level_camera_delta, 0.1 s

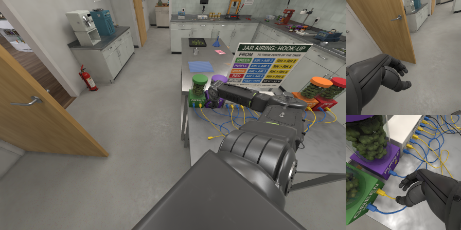R 245 549 596, -44 81 39, 88 48 -1, 21, tips 12 22 105, 20 56 106, 5 57 105, -8 34 52, -18 32 47. L -488 520 -136, 25 93 28, 73 0 -68, 21, tips 12 -22 105, 20 -56 106, 5 -56 105, -8 -34 56, -18 -33 50. Base. Head -42 48. Camera 661, 0 74 67, 100 0 0

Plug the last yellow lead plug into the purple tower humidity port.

R505488462500469492500t501500500i500500500m500500500r500500502l500500502 L499500501500500500500t500500500i499499500m500500500r500500499l501500499 B500500500
